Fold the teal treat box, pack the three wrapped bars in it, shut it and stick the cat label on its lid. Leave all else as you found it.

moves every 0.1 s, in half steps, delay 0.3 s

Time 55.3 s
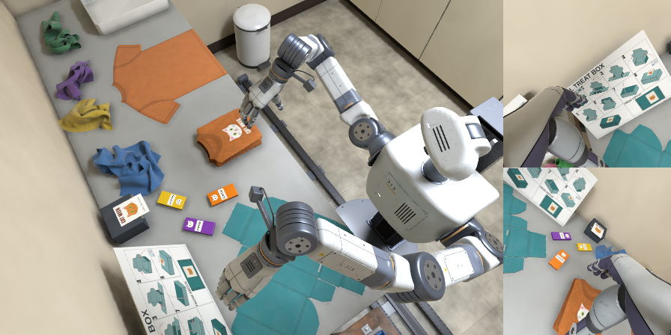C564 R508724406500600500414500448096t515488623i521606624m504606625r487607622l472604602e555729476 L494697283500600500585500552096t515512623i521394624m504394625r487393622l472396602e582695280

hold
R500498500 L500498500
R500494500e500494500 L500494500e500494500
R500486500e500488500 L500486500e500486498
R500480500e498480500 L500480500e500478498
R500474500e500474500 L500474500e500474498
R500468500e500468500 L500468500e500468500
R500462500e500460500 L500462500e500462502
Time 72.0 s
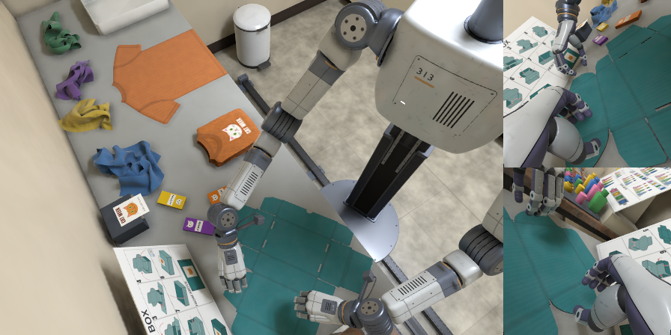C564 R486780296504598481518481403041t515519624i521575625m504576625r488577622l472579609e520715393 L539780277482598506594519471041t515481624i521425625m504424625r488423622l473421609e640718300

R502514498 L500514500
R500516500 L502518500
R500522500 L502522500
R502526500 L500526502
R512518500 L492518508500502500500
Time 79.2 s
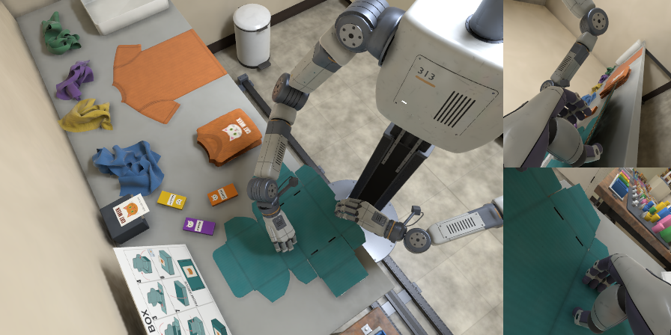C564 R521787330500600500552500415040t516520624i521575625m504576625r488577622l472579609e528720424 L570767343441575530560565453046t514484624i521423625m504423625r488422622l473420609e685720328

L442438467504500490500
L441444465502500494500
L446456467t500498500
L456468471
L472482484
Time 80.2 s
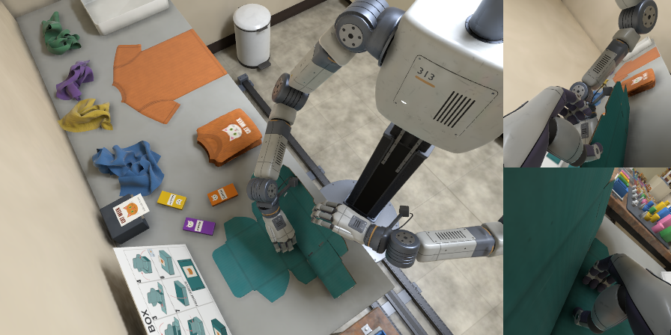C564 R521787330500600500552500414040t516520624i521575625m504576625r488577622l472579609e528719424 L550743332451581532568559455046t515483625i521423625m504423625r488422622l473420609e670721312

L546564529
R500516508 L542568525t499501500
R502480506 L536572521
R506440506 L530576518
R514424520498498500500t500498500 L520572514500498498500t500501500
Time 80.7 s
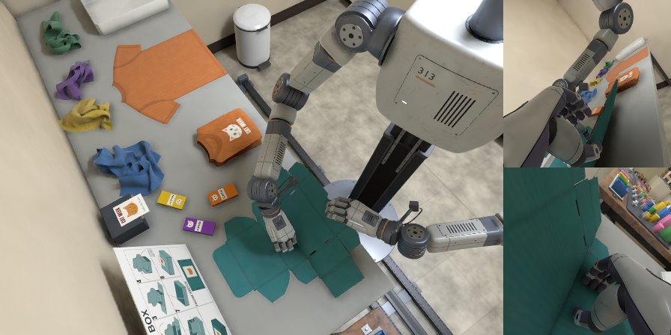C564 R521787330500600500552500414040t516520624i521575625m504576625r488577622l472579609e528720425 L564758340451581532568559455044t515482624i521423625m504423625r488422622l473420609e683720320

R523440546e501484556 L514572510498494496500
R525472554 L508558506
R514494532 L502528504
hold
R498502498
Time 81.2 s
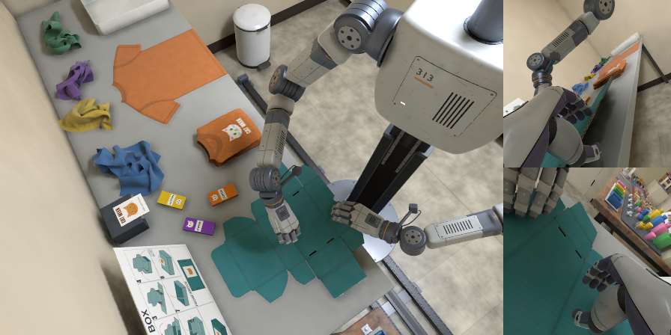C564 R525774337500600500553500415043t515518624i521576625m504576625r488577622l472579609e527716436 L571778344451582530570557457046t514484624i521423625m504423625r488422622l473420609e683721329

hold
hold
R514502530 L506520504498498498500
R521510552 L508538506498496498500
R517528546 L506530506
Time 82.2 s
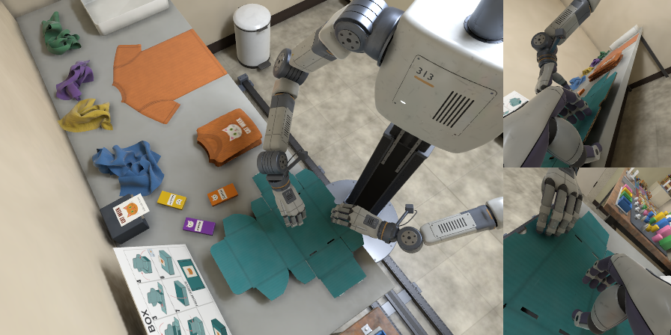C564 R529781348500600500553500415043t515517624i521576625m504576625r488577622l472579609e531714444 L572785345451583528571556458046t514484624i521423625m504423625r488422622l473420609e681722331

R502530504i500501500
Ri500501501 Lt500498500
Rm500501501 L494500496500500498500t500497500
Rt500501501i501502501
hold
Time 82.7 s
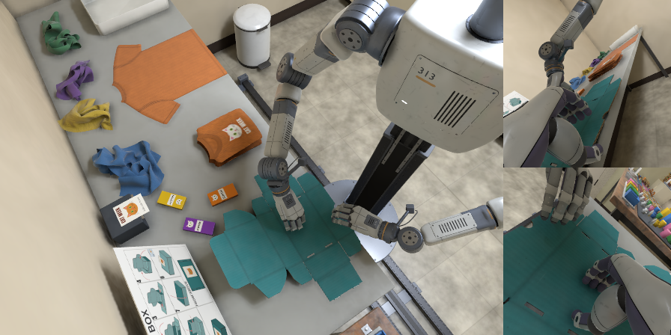C564 R530787347499600499552500415044t515517624i521575625m504576625r488577622l472579609e532716442 L572785345451583528571556458048t515486624i521423625m504423625r488422622l473420609e681722332

R500528508 L496496496t498496500
Rt499501501i500503501 L484482484496506494500
L468466472492510488500t498495500
Rt499501501i501503501 L454456469488508480500t496494500
L446454477484498476500
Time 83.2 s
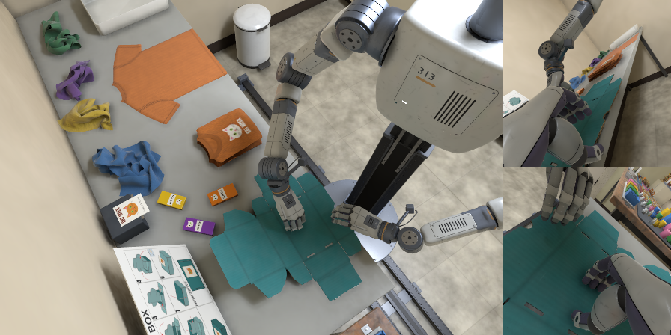C564 R530787347499600499552500415044t515517624i521575625m504576625r488577622l472579609e532716442 L572784345452583529571555457048t517486624i521423625m504423625r488422622l473420609e681722329

L444464481484484476500t493491499
Ri502503500 L444476481486474480500t492489499
Rt499501500 L444488477488470480500t492490499
L446496473490468480500t494491499
L450504471492468482500
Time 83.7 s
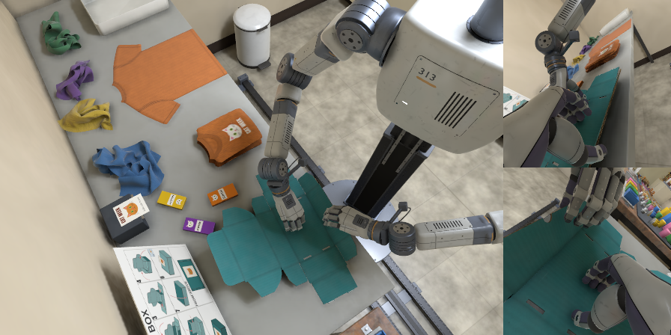C564 R529787347499600499552500415044t515517625i521577626m504576626r488577622l472579609e532716442 L563775339469594518582535455049t518487625i521423625m504423625r488422622l473420609e674723321

Ri500500501 L452510471494468486500
L460514473496470492500t496496499e466508527
Ri500499501 L468516478498476498500t496498499e478504506
Ri500499500 L480512484500486500500t497500500e488502500
Rm500500499 L492504492500498500500t497501500
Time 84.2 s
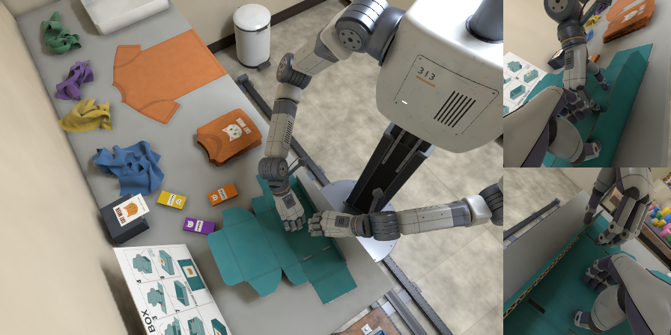C564 R529787347499600499552500415045t514518624i522578626m504577625r488577622l472579609e532716442 L551775332481598505596519479041t514479624i521423625m504423625r488422622l473420609e662727334

Rt501500500i500499500 L512496506500514504500t497502500
Ri500498500 L530490518500528506500
L540490523502536510500t498502500
Rm500500501 L544494525506536514500t501500500i500504500m500504500r500504500l500504500
Ri500498500 L544494521508536514500t503491499m500502500r500506500l500506500
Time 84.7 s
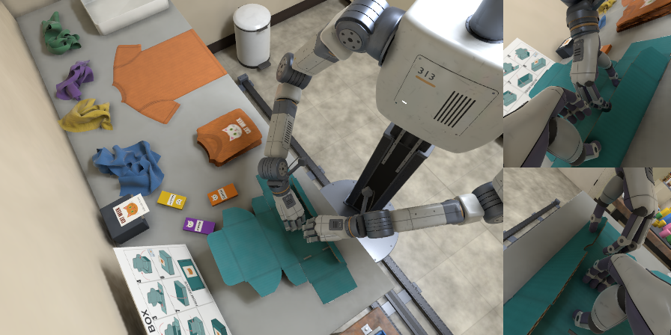C564 R529787347499600499552499415045t514517624i521578626m504577625r488577622l472579609e532716442 L550776332480598504596521481043t513481624i521423625m504423625r488422622l473420609e664727329

Ri500498500 L542490517506534510500t504479496i500509499m500504499
Rt502501501 L540474509500534502500t504470491i500513497m500506498l500502500
Ri500498500 L536462497496534492500t500507501i500499500m500501500r500499500l500499500
L530464468492532486500m500499501
Ri500497500 L525476440490528484500
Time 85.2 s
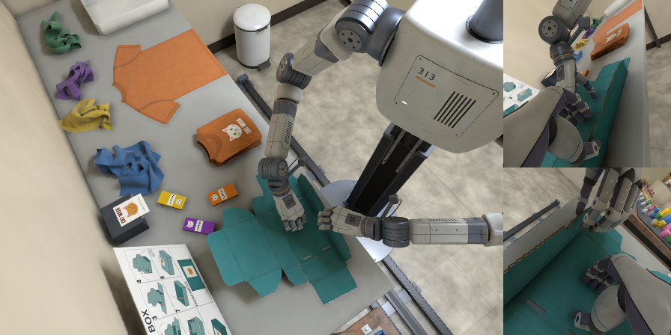C564 R530787347500600499552499415045t514517624i521577625m504577625r488577622l472579609e532716442 L562772338473595514583531453025t516468622i521430625m504426624r488427622l473426609e674720310

Rt503501501 L519488416488524486500l500499500
Rm500499500 L513496400488522486500t500502500
L512502394488520486500
Ri500496500 L508506396488520488500
L499522404490520490500
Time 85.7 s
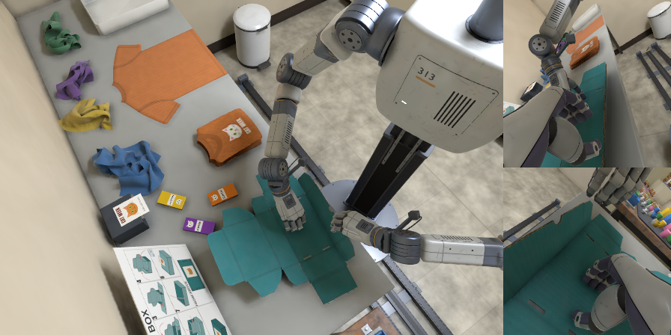C564 R530787347499600499553500415045t514517625i521577625m504577625r488577622l472579609e532716442 L571766324487599511570517431038t515480624i521427625m504427625r488426622l473424609e671711292

Rt503501500 L485540416490520490500
L471562438492518492500
L461576457494516496500
L466576475496510498500
R500520512t504499500i500499500m500503500r500503500l500503500 L476564484496506498500
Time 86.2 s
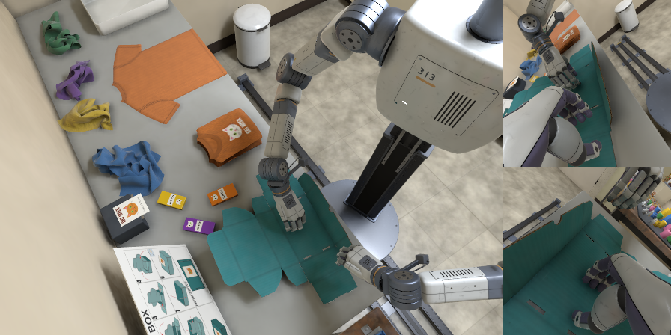C564 R530787347499600499553500415045t514517625i521577625m504576625r488577622l472579609e532716442 L571771298498600502557503418038t515480624i521427625m504427625r488426622l473424609e659708284

R496484514502504500500i500500501m500504500 L488554492
R492438516502508498500t504497501i500499500e496484530 L494540498
R486400512502510498500t499498500i500501500e487476534 L500526500
R482402514506514498500t497499500i500502500e482476528 L504526500t498496500
R468428518514520496500i500502500 Lt499489499i499502500m500501500
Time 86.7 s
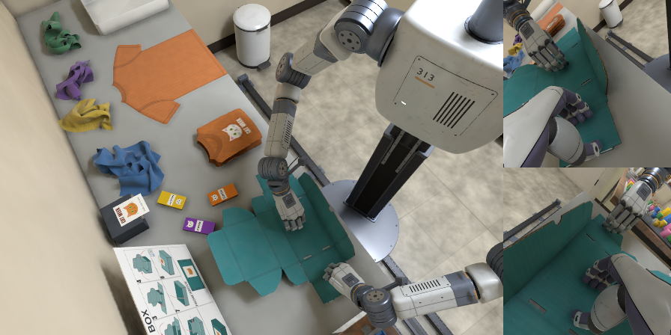C564 R529784349500600500551501414047t518516624i521577626m504579625r488579622l472582609e531714445 L565787293500600500551500414038t517481624i521428625m504427625r488426622l473424609e647711287

R458458525522526490500 Lt500483498i499505500m500503500
R452474531526528488500 Lt500481497i499507500
R452478531526528490500 Lt500483497
R452478531526528492500 Lt499493499i500504500
R454478531526528490500 L508526492498500498500t498514502i500494501m500495501
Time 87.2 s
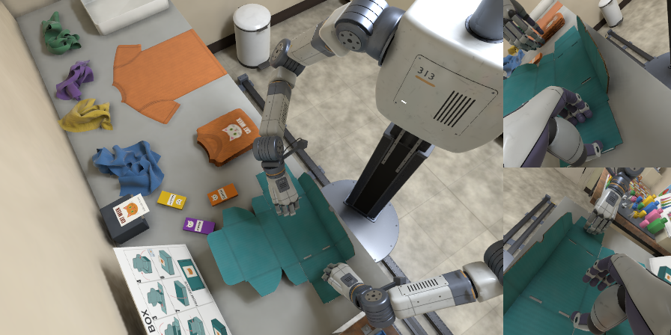C564 R522764355505599511535509407050t515514625i521579626m504580625r488580622l472582609e526708450 L565787293500600500551500414034t517478624i521428625m504430625r488426622l473424609e647711287

R456482525524528488500 Lt498515503i500492502m500493502
R466488517518522490500 Lt499516503i500491502m500492502
R482496506 Lt499516503i500491502
Lt499517503i500491502m499493502
R498502496 Lt498518503i499491502
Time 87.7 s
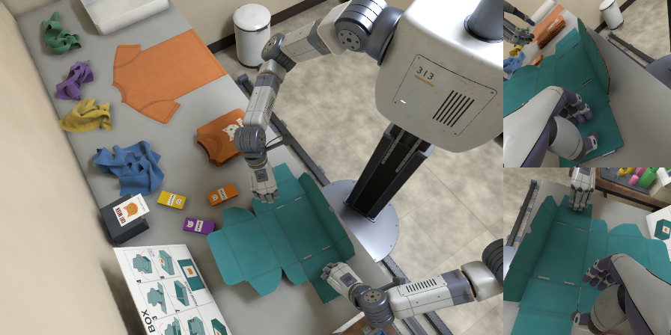C564 R511758365520593530512528405050t515514625i521579626m504580625r488580622l472582609e520705450 L564788294499600501550502414023t516469622i521431624m504430624r488426622l473424609e646711288

L498502498500500500500t498519502i499490502m499494502
Lt498519502i499490502
Lt499513501
Lt499502500i500502500m500501500
L504506498t499500500i501505499m500502500
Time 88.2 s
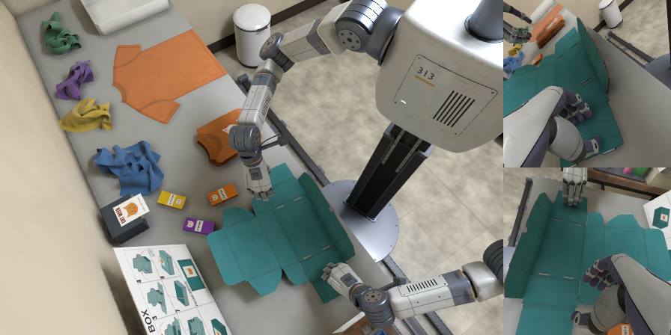C564 R510758366521593531510530405050t515514625i521579626m504580625r488580622l472582609e520704450 L564787293499600501550501413047t514485625i521423626m503423626r488426622l473424609e647711287

R498500500500502500500 L504510498t499498500i501505499
R494500500502504498500 L510524496t499497499i500505499m501503499
R488500504506510496500 L514534494500498498500t499496499
R476498506510520490500 L514536496t499494499i500501500m501504499
R468496506514528486500 Lt499493500m500506499
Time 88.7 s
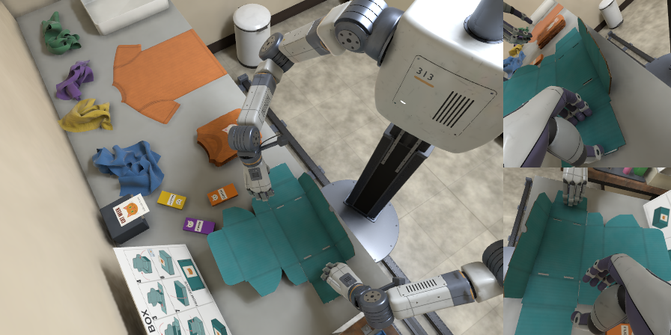C564 R509758366522593531510530405050t515514625i521579626m504580625r488580622l472582609e519704450 L564787294499600501550501413047t515487625i521426626m504423626r488426622l473424609e646711287

R466498501514532482500 Lt499492500
R466500499512532482500 Lt499490500m500507499
R468502498510532482500 Lt499489500m501508499
R470502498510532482500 Lt499488500m501509499
R470504496510532484500 Lt499487499m501510499
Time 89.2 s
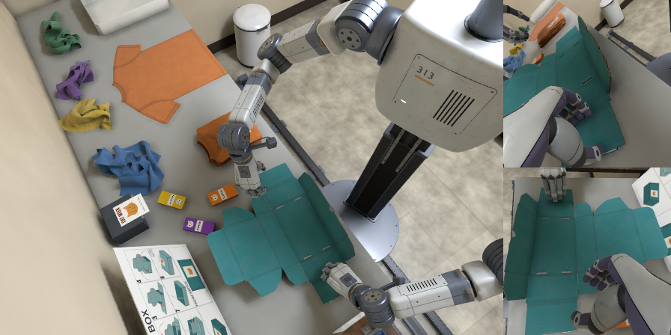C564 R503757368539586533492539408050t515514625i521579626m504580625r488580622l472582609e517704448 L564787293499600500551500414047t515486624i521427625m504422625r488426622l473424609e646711287

R470506494510532482500 Lt499486499m500511499
R472506492508534482500 Lt499485499m500512499
R474506490506534482500 Lt499484499m500513499
R474508492506532482500 Lt499483498m500514498
R474508490506532482500 Lt499482498
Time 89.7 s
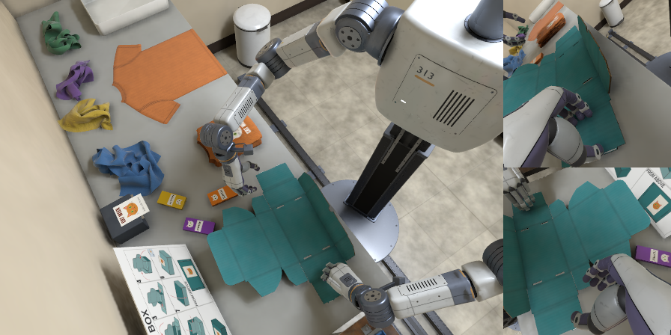C564 R497757368562575525473549417050t515514625i521579626m504580625r488580622l472582609e516706444 L564787293499600500551500414046t515486625i521426625m504422626r488426622l473424609e647711287

R474508490506532482500 Lt500481497m501515497
R476510490506534482500 Lt500480497m501516497
R476508490506534482500 Lt500479497m501517497
R476508490506534482500 Lt500478496
R476510490506532484500 Lt500477496m501518497
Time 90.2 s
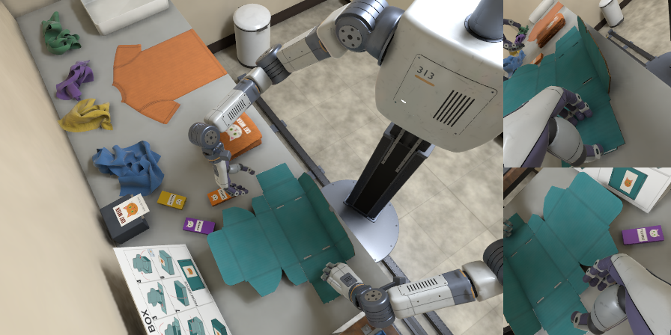C564 R491758366578562506459559431050t515514625i521579626m504580625r488580622l472582609e517708441 L564787293499600500551500414046t515485625i521426626m504422626r488426622l473424609e647711287

R476510490506532482500 Lt500476495m501519496
R478510490506534482500 Lt500475495m501520496
R478510492506534482500 Lt500474494m501521495
R478510492506534482500 Lt500473494i499502499m501522495
R478508490506532482500 Lt500472494m501523494
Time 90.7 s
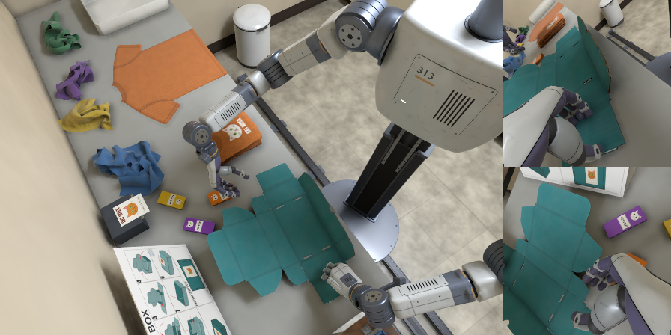C564 R486759364586548483451570449050t515514625i521579626m504580625r488580622l472582609e518710438 L564787293498600500551501414046t515485625i521426626m504422626r488426622l473424609e647711287

R478508490506532482500 Lt500471494
R482508492504530484500 Lt500470493i500499500m501524493
R488506494502518492500 Lt500469493m501525493
Lt500468492m500523494
Lt501474493i501502501m499490503
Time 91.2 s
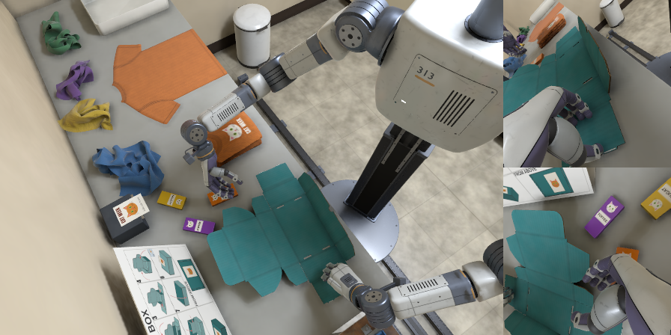C564 R481761361584535459450581468050t515514625i521579626m504580625r488580622l472582609e519711436 L564787293498600500551501414045t515485625i520428625m504422626r488426622l473424609e647711287

Li501505501m499484505
Lt501477494i501506501m500485504
Li501507501
R494504496 Lt501477495i501507501
R494506496 Lt501478494i501508500
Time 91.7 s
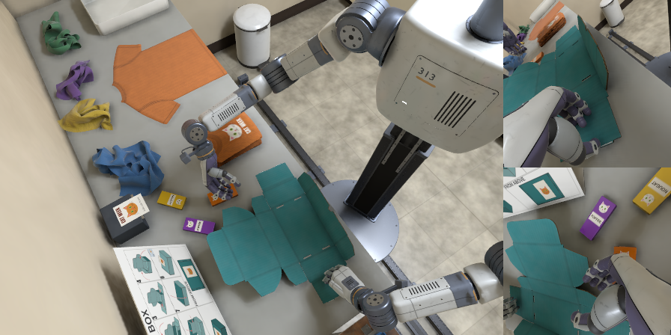C564 R480761361582534455450582471050t515514625i521579626m504580625r488580622l472582609e520712436 L565787291499600501551501414035t514477624i520423625m504432624r488426622l473424609e647711287

R494504496 Lt500509503
Lt500520505i501499501m499499501
Lt500520504i501497501m499498501
Lt500517503i501495502m499497501
Lt500518503i501494502
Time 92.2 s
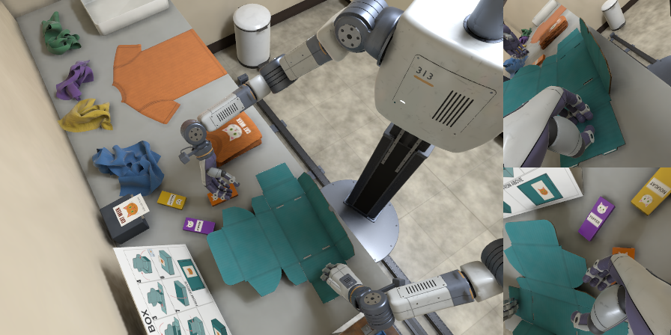C564 R479761361583534455451582471050t515514625i521579626m504580625r488580622l472582609e519712436 L563788294498600503551503414018t515463621i521433624m504429624r488426622l473424609e646711288

R486518494502502498500 Lt500519503i501493502m500496501
R466546485504508498500 Lt500520503i501492502
R460562473504510496500 Lt499520503i501491502m500497502
R469556462504510496500 Lt499521502i501490502
R489538448 Lt500521502i501489502
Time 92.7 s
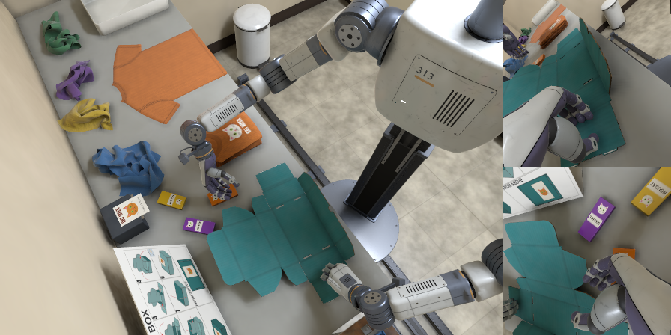C564 R477764360582534454451582472050t515514625i521579626m504580625r488580622l472582609e517712432 L564788294498600502551502414027t516471622i521432625m504427625r488426622l473424609e646711288

R513518436m500499500 Lt500521502i501489502m500498501
R529496442500500504500t500495500i500505500m500504500r500505500l500505500 Lt500519502i501488502
R539480463496500506500 Lt500518501i501488501
R544468489492496508500t500489500i500511500m500510500r500510500l501506500 Li500488501
R552456511486492514500t500480500i500519500m500520500r500520500l500513496 Lt500514501i500488501m500500501
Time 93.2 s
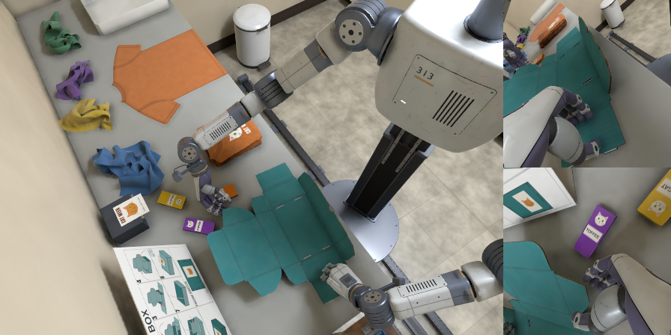C564 R475773348580533450451584476050t515514625i521579626m504580625r488580622l472582609e516714420 L564787293499600501551501414037t515480624i521430626m504426626r488426622l473424609e646711287

R560450527480490518500t500480499i500521498m500521500r500517500l500513495 Lt500511501i500488501
R569450537476490520500t500486498i500515497l500510495 Lt500509500
R571456537476488522500i499507497r500506499l500507496 Lt500508500i500492500m499500500
R567466537476486524500e577500565 Lt500507500
R561478535476484524500r500503500 Lt500505500
